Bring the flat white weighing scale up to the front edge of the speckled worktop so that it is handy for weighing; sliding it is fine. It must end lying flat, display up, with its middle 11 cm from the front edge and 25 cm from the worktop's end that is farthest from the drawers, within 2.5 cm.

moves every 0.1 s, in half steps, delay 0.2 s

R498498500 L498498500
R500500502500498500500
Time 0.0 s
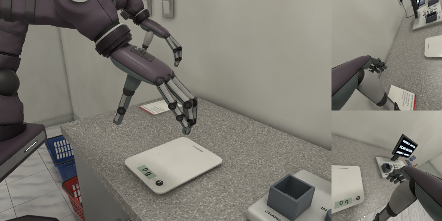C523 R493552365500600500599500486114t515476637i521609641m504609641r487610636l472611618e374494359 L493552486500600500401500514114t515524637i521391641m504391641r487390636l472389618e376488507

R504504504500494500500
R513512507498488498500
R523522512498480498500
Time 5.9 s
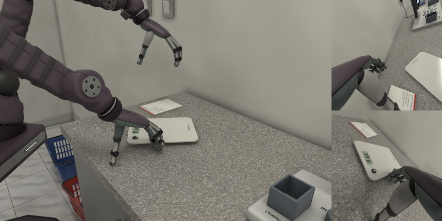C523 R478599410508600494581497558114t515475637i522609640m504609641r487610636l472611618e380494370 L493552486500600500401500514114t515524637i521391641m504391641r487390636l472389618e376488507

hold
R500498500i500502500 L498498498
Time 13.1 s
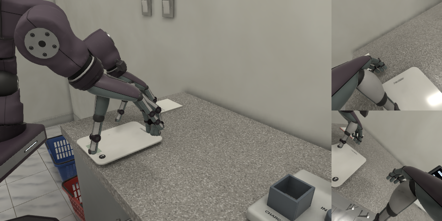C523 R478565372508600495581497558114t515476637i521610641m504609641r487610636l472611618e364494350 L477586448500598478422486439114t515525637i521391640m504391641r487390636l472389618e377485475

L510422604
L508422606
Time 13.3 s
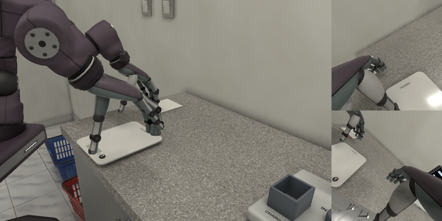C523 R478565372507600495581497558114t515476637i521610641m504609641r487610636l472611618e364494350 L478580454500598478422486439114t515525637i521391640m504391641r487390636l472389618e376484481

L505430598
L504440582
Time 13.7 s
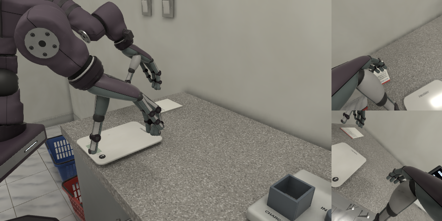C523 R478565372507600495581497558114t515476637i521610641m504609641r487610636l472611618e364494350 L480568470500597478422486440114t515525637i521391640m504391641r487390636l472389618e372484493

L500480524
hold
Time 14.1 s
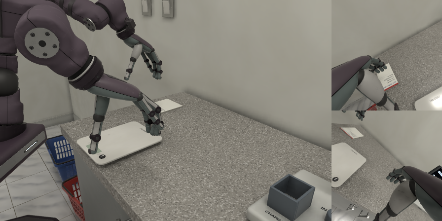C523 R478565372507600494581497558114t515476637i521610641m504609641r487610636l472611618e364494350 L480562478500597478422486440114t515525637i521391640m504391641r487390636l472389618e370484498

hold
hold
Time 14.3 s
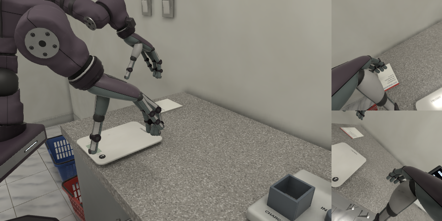C523 R478565372507600494581497558114t515476637i521610641m504609641r487610636l472611618e364494350 L480562478500598478422486440114t515525637i521391640m504391641r487390636l472389618e370484498

hold
hold
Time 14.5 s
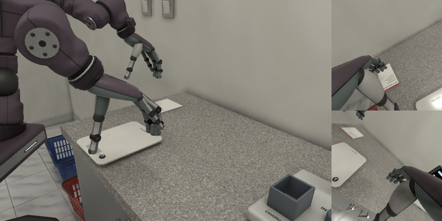C523 R478565372507600494581497558114t515476637i521610641m504609641r487610636l472611618e364494350 L480562479500598478422486439114t515525637i521391640m504391641r487390636l472389618e370484498

hold
hold
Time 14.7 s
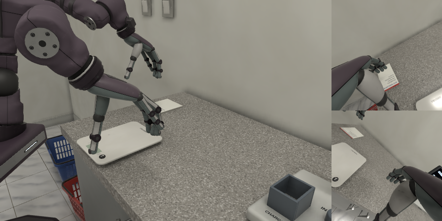C523 R478565372507600494581497558114t515476637i521610641m504609641r487610636l472611618e364494350 L480562479500598478422486439114t515525637i521391640m504391641r487390636l472389618e370484498

hold
hold
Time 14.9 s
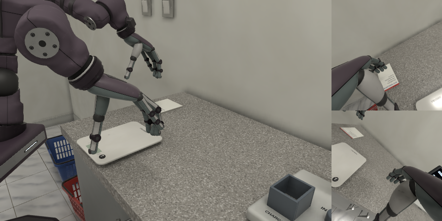C523 R478565372507600494581497558114t515476637i521610641m504609641r487610636l472611618e364494350 L480562479500598478422486439114t515525637i521391640m504391641r487390636l472389618e370484498

done
